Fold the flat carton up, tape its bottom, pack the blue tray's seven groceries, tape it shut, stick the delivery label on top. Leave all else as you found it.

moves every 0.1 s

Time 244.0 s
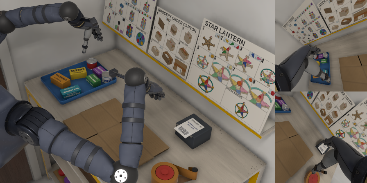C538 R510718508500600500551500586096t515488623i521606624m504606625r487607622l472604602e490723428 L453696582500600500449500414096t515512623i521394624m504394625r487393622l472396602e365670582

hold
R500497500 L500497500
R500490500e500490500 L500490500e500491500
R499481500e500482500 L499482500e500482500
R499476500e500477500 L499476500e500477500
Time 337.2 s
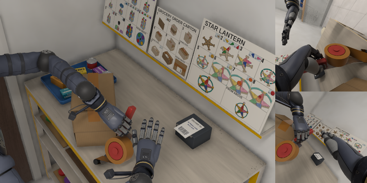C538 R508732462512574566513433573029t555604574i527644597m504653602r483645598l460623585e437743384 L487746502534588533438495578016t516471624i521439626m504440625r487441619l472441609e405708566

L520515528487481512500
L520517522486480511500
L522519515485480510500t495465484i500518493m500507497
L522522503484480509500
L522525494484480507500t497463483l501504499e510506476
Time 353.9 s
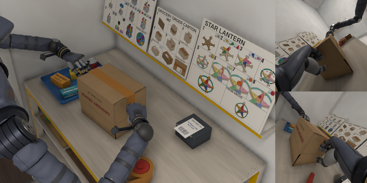C538 R495750525482581555489443581033t515523624i521572625m504570625r487570622l471574610e463751419 L435751601549575456442566547033t515477625i521429626m504429625r488431622l473427610e328708613

R528494501511477514500 L496495518485509489500m500487500r500486500l500487499e516540494
R526494500518478512500r500508500 L497499516485509490500l500493499e522544492
R522496500522482510500l501502500 L500505511486509490500e528544490
R515505502521486508500l500501500 L502512506487508491500l500498500e532542488
R506520508518490506500 L505518501490507493500e532538486
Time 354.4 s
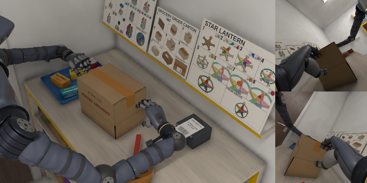C538 R505749527447553566479416550052t515513624i521580625m504581625r487580622l473583609e472745442 L435752607552550431462586534052t515486624i521420626m504420625r488419622l472417609e340730608

R498532512514493504500 L507523497493505496500e531533485
R493535513507496502500 L508524494496503498500e524526485
R491531511 L508522492e517519488
R493520505 L505514493e509511493
hold
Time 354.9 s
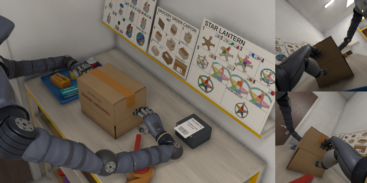C538 R502762532442545568479411541052t515513624i521580625m504581625r487580622l472583609e472741456 L438763604551545427466589531052t515487624i521420626m504420625r488419622l472417609e351743601

hold
R500500500
R500501501500500500500 L501500500
R497504503 L504504496
R493508506 L507508491e506511491
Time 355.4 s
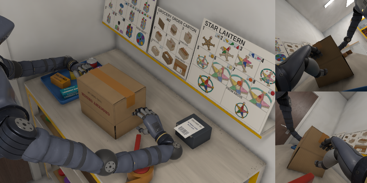C538 R501763533442545568479411541052t515513624i521580625m504581625r487580622l472583609e472742456 L439763604551545427466589531052t515487624i521420626m504420625r488419622l472417609e352743601

R490511508 L510510487e508516486
R489510509 L512509485e509515487
R489506508 L512506489e509509492
R490502505 L511502494
R491500501 L509500499
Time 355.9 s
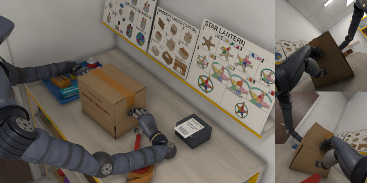C538 R496767536443545569479411541051t515513624i521578625m504580625r487580622l472583609e469745457 L445767598551545427466589531050t515487624i521422625m504421625r488419622l472417609e357749596

R491498499 L507499499500500501500
R493490500496500504500i500503501 L505490498496500505500m500498501
R496480502492500510500i500505501 L503479497492500510500i500496501e492499501
R496474501489500514500i500507501 L500475497490501514500i500493501m500496501e490499500
R495475500487500517500i501508501m499504501 L499477496488501517500i500492501
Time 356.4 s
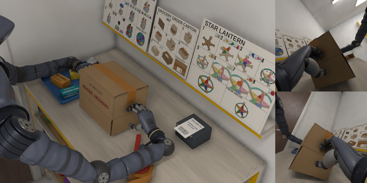C538 R494758535436543563493415551048t515513624i521575625m504578625r487580622l472583609e466750451 L446758598544543421452586520049t515487624i521424625m504422625r488419622l472417609e355748596

R495478500485500520500i501509501 L500478496485500520500i500491500m500495501
R495480501483500522500i501510501m499505501 L500480496483500522500i500491500e489498501
R495484502481500523500i501511501m500505501 L500484496482501524500i500490500m500495501e490498501
R495488502481500525500i500511501 L501488495481501526500e490496504
R496493502480500527500i500511500 L501493495480501527500i501490501e492498501
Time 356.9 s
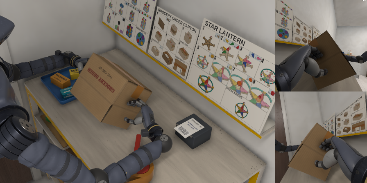C538 R493749534420530552526440575050t515513624i521577626m504580625r487580622l472583609e465752443 L444749598527530409420560496050t515487624i521422625m504420625r488419622l472417609e350746598

R496497503478499528500i500511500 L502497496479501528500e493498501
R496499503477499529500i500511500m500504500 L503499496478501529500e492493505
R496499504477499530500i500511500 L503500496478501531500i500490500
R497499505477500530500i500511500 L503499497477502531500
R497499505476499531500i500511500 L504499497477502531500e498493505
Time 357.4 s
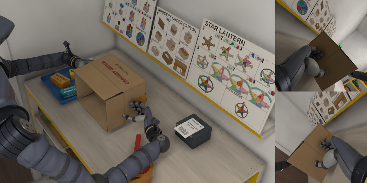C538 R493748534411502546546495589053t515513624i521580625m504582625r487580622l472583609e466751437 L445747599518502402402504482052t515487624i521420625m504419625r488419622l472417609e345742601

R498499505476499531500m500502501 L506499498477502531500e500493505
R499498506477499531500m501501501 L507499498477502532500
R500498507477499531500e511489495 L507498499477502531500
R500499508477498531500i501510501m501500501e512487497 L507499499477502531500
R500500508478498530500m500500501 L507501499477502530500i501492501
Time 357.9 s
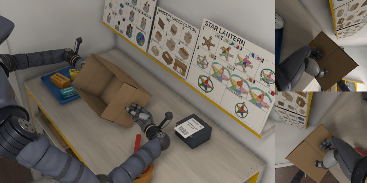C538 R495746536419472552531555577053t515513624i521581625m505582626r487580622l472583609e471746432 L448746601525472407417445494053t515487624i521419625m504419626r488419622l472417609e345736605

R500502508479499529500 L508502499478502529500
R500503508480499528500 L508503499479502527500
R500504508481498527500m500499500 L508505499480502526500m499498500
R500506508483498526500 L507508498481502525500m499499500
R500510508484499524500m500499499 L507511498482502523500i501492500
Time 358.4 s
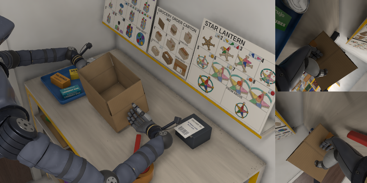C538 R499749538438457566495586552053t515513624i521581626m504581626r487580622l472583609e474742434 L452749604543458420453414520053t515487624i521420626m504418625r488419622l472417609e349733608

R499514507486499522500 L507515498483502520500
R499517507487498520500 L507517497485501518500
R498518506489498517500i500508499 L506518497487501515500m500501500
R498516506492499513500 L505517497489502512500
R497513506496499508500 L504514495493502507500
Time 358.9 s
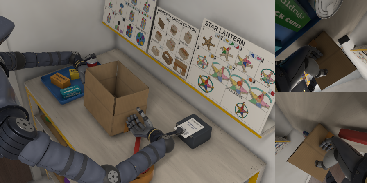C538 R501759540451456575469589533053t515513624i521582625m504581625r487580622l472583609e475741439 L454759606555456429479411540052t515487624i522420626m503419625r488419622l472417609e356734607

R496509505i500507500 L503509495e507501499
R495506504 L503506495
R496503503501499501500 L502504496i500491500m501501500
R500501497i500508501 L498500500
R505498492i499509501e504495497 L494498506i499491500
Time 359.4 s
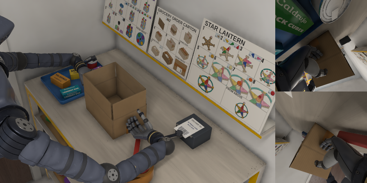C538 R501761539451455575468589532054t515513624i521585626m504580625r487580622l472583609e475742441 L453761606555455430480411541054t515487624i522415626m504420625r488419622l472417609e358734607

R508497487 L491497512
R510496487i500497500 L490495513i499503500
R506497491i500493499 L493497508i500507500
L498499503i500507500
Ri500496500
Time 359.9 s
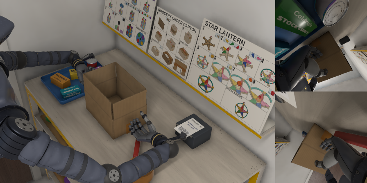C538 R504760535451455575467589533053t515513624i521581625m504580625r487580622l472583609e476740438 L450760610555455430480411542053t515487624i521418626m504420625r488419622l472417609e358733608

Li500502500
R501498499t500504500i500496500m500496500r500496500l500497500 L499498500t500496500i500504500m500504500r500504500l500505500
R503487496t500512500i500488500m500488500r500488500l500489500 L496487504t500488500i500512500m500512500r500512500l500513500
R506473492501499498500i500488500r500488500l500489500 L494473508501500499500i500512500m500512500r500512500
R506457492505497490500t500511500i500488500m500488500r500488500l500489500 L495457509508503492500t500489500i500513500m500512500r500512500l500512500
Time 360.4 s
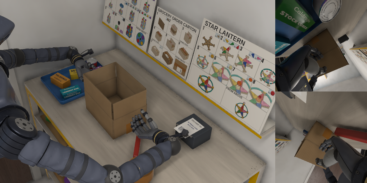C538 R506752533449455574470589533031t515523624i521570626m504570625r487570622l472573609e477738436 L449752613554455429478411540031t515476625i521430626m504431626r488430622l472429609e355731609

R504448495510494481500t500510500i500488500m500488500r500489500l500488500 L499447506515507484500t500490500i500512500m500511500r500511500l500510500
R500451504515490471500t500510500i500494500m500495500r500495500l500495500 L506450498522512476500t500491500i500506500m500505500r500505500l500505500
R495459513519487464500t500503500i500494500m500495500r500495500l500494500 L511460491528515470500t500496500i500505500m500505500r500505500l500504500
R493466517521485462500t500503500e511479522 L514467488530516467500t500496500e521489504
R492470517522484461500t500502499i500497499e510478523 L514470488529516466500t500494498i500506499m500503499e522488503
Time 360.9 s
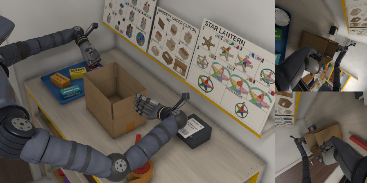C538 R503730536414478547512579560013t515532624i521560626m504561625r487561622l472563610e483728440 L452730609514478403440421509013t515467625i521440626m504440626r488439622l472437609e361723612

R490473516522483461500t501513496i500493497m500496498e508479524 L513473486528517467500t500498500i500501500m500501500
R489476516521482462500t500503499i500498499m500499499e506479523 L512476484528519467500
R489480515521482463500t501508498i500496499m500498499 L512479484528519467500
R489483515521481463500t501510496i500495498m500497499 L511482484528520467500i500499500
R488485515521480463500t502513495i500493498m500496499 L510486484527521467500
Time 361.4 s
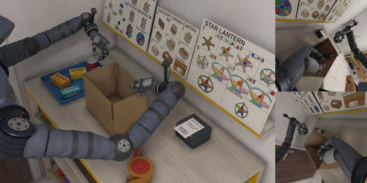C538 R497721544407532516526533591000t516543621i521554623m504557624r487560622l472562610e487717452 L457721601481533407406468508011t515466625i521441626m504440626r488440622l472438609e374718613

R486487515521479463500t499492503i500505502m500502501 L510488483527522468500
R486492514520478464500 L510491482527522469500
R485495513520477464500 L509494481526523469500e510494499
R485499513519476464500 L508499481526524469500
R484503513518475464500e499494506 L507503481527525469500
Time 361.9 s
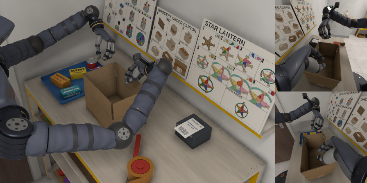C538 R491720551444583504490489599010t515534624i521559625m504559625r487560622l472562610e486712460 L462720592483583447412511546011t515466625i521440626m504440626r488440622l472438609e381715612

R484507513518474465500 L506508481527526471500
R485510511517474466500 L506511482526526472500
R487511509514479472500 L505511485521522477500
R490509506510484479500 L503509489515516483500
R495506503506491489500 L501505494508509491500
